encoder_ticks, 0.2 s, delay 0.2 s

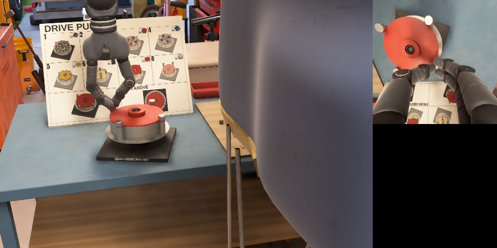R joints 92 -7 -104 87 -76 2 106, 644 281 119, 0 -1 -100, 19 98 -1, 0, tips 0 -9 175, 15 6 177, -15 11 178. Torso joints 850. Camera -428 410 534, 87 -26 -42, -30 -95 -2
3094,1968,861,3043,1181,2071,3250,0,0,-9,175,15,6,177,-15,11,178,850

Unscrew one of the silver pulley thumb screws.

3141,1959,799,3056,1251,2123,2738,0,0,-4,173,15,3,176,-15,2,175,851
